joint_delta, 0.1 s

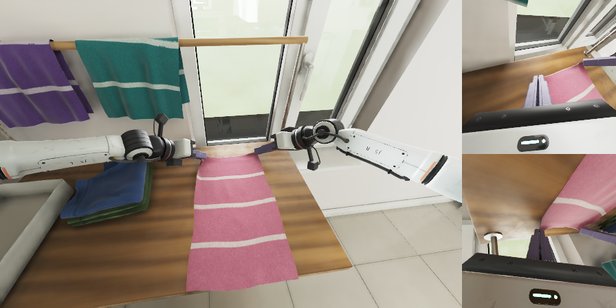R joints 72 40 -82 78 -86 38 10, 655 -105 31, 46 58 -67, -44 81 40, 2. L joints 87 43 -106 95 -119 28 66, 628 107 30, 59 -45 -67, -22 -89 40, 3. Torso joints 271. Base. Head 0 42. Camera 154 0 467, 74 0 -67, 0 -100 0

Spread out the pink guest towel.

R502493496495485491509498 L493495507493475504514499 B500500500 E499500
